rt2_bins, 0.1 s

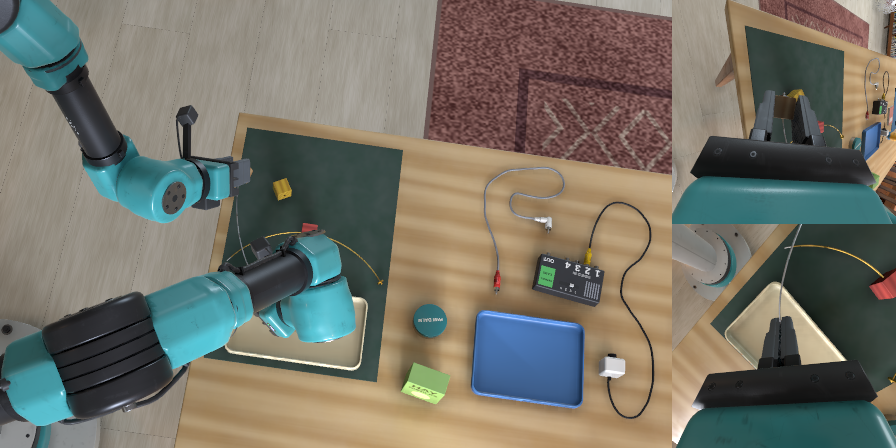R 657 -164 792, -23 47 -85, 89 45 0, 0. L 680 57 813, 72 24 -65, 63 -62 47, 24. Camera 515 -551 2142, 20 32 -93, 92 -39 6

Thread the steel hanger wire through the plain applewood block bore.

0 137 133 126 128 129 136 247 135 131 125 138 137 128 255
